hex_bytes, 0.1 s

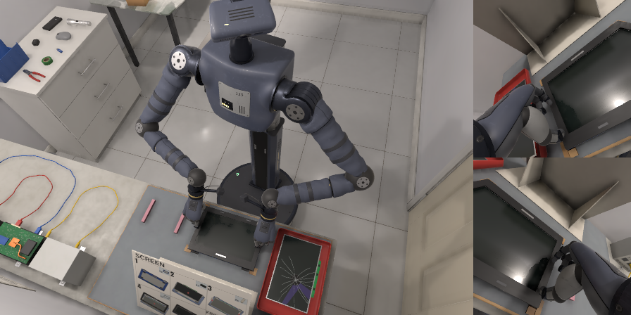R -251 1237 462, 3 100 7, -33 8 -94, 38, tips 15 10 124, 14 82 125, 6 44 74, -10 40 66, -20 34 61. L 0 1238 375, 2 100 8, 32 -8 94, 37, tips 15 -10 124, 13 -81 124, 6 -44 75, -10 -40 66, -20 -35 61. Base. Camera 1283, -7 85 52, 100 8 0

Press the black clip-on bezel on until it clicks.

8037F27888008008009AC80080080080080080080080080080080080080080080080281077A8038038189AE800800800800800800800800800800800800800800800800800800
